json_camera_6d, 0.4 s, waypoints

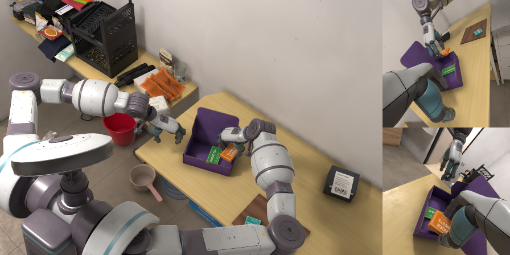R 171 96 1827, 4 55 83, -82 -45 34, 50, tips 21 21 154, 30 92 154, 6 92 155. L -102 53 1849, -3 55 83, -100 0 -3, 60, tips 22 -17 153, 30 -98 154, 6 -98 154. Base. Camera 2486, 3 -63 -77
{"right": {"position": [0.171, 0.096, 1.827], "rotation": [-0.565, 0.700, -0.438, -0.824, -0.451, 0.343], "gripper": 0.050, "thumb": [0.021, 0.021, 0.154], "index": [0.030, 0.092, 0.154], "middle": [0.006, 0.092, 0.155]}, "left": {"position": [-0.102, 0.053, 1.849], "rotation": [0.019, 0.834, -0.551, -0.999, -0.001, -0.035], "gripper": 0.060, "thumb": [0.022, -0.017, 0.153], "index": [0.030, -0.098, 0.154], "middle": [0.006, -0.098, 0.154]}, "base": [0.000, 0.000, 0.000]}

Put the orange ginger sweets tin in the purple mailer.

{"right": {"position": [0.101, 0.072, 1.850], "rotation": [-0.321, 0.795, -0.516, -0.947, -0.264, 0.183], "gripper": 0.035, "thumb": [0.021, 0.032, 0.153], "index": [0.030, 0.087, 0.154], "middle": [0.006, 0.087, 0.154]}, "left": {"position": [-0.102, 0.052, 1.849], "rotation": [0.019, 0.834, -0.551, -0.999, 0.000, -0.033], "gripper": 0.060, "thumb": [0.021, -0.018, 0.153], "index": [0.030, -0.098, 0.154], "middle": [0.006, -0.098, 0.154]}, "base": [0.000, 0.000, 0.000]}
